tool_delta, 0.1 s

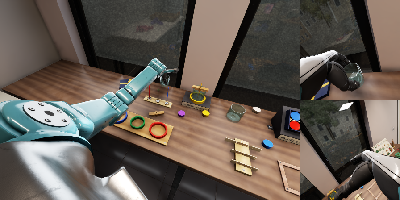R 324 -6 120, -25 47 85, 96 2 27, 96, tips 15 -12 123, 21 106 124, 4 106 125. L 88 464 705, 30 93 23, 14 19 -97, 48, tips 15 -15 124, 22 -79 126, 4 -77 125. Base. Head 48 42. Camera 1406, 0 67 74, 100 0 0

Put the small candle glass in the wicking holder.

R500500500 L502499493499500501485t503474494i499519497m500508498
